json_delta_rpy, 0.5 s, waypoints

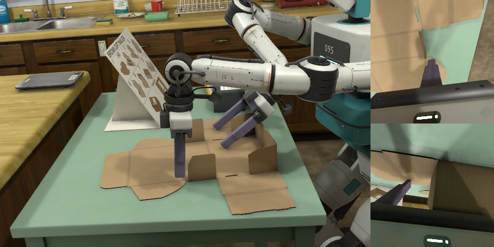R 485 -5 19, 79 -10 -60, 12 99 0, 127. L 657 221 42, 8 -1 -100, 12 99 -1, 0. Base. Camera 802 1156 557, -16 -91 -38, -97 21 -8

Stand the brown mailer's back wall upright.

{"right": {"position": {"x": -0.2, "y": -1.2, "z": -11.8}, "rotation": {"roll": -0.1, "pitch": 1.2, "yaw": -0.1}}, "left": {"position": {"x": -21.9, "y": -13.7, "z": 11.4}, "rotation": {"roll": 0.8, "pitch": 4.0, "yaw": 0.0}}, "base": {"forward": -0.1, "left": 0.0, "turn_left": 0.0}}
